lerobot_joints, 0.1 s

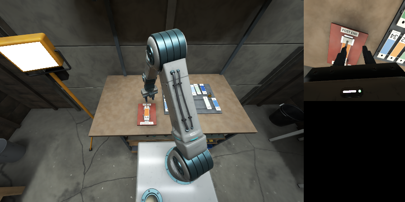R joints -23 37 -6 113 7 31 -9, 505 152 120, 0 0 -100, 37 -93 0, 43. Torso joints 553. Base. Camera -4 148 795, 59 -2 -81, -3 -100 0
{"j1.pos": -23.3, "j2.pos": 37.0, "j3.pos": -5.6, "j4.pos": 112.5, "j5.pos": 6.8, "j6.pos": 30.6, "j7.pos": -8.5, "grip.pos": 39, "t1.pos": 553.3, "forward.pos": 0.0, "left.pos": 0.0, "turn_left.pos": 0.0}

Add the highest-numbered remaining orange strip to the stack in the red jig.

{"j1.pos": -14.8, "j2.pos": 35.3, "j3.pos": 0.7, "j4.pos": 115.5, "j5.pos": -0.3, "j6.pos": 29.1, "j7.pos": -28.3, "grip.pos": 39, "t1.pos": 553.3, "forward.pos": 0.0, "left.pos": 0.0, "turn_left.pos": 0.0}
